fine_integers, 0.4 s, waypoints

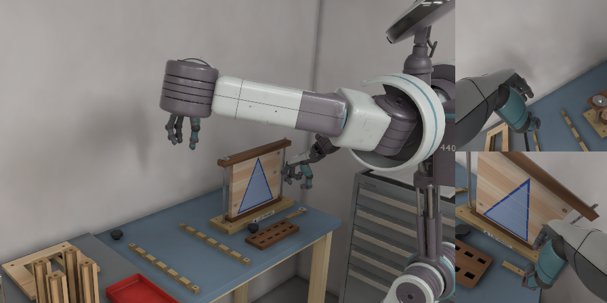R 539 -204 134, 0 0 -100, 100 -1 0, 25, tips 24 27 134, 25 90 135, 9 54 93. L 702 248 384, 1 0 -100, -100 2 -1, 54, tips 21 -21 153, 30 -95 155, 5 -95 154. Base. Camera -468 1262 894, 65 -68 -33, -72 -70 3
53930,-20388,13352,-22340,-22044,35,2489,2390,2667,13352,2500,8969,13509,860,5424,9273,70188,24777,38381,-21992,22332,-189,5397,2123,-2077,15316,2964,-9522,15461,521,-9506,15397,0,0,0

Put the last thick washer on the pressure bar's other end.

54038,-26346,2480,-22448,-21938,-29,2534,2394,2663,13344,2503,8974,13504,861,5425,9285,70164,24686,38125,-22004,22339,-151,5429,2137,-2055,15317,2960,-9527,15459,525,-9578,15391,2,0,0
